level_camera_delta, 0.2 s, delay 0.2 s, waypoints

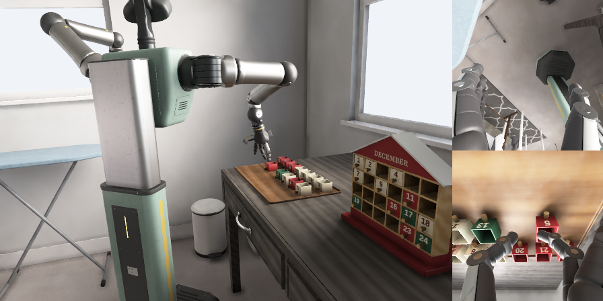R 185 432 1544, 23 97 4, -27 3 96, 29, tips 0 -24 145, 23 103 129, 0 22 147, -23 101 131. L -558 106 1669, 0 100 0, 91 0 -41, 126, tips 0 76 145, 23 -74 147, 0 -74 147, -23 -74 147. Base. Camera 1303, -1 24 97, 100 5 0

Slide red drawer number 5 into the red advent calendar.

R488524542500502504501t500499501i500500500m500500500r500502498 L500500500 B500499500
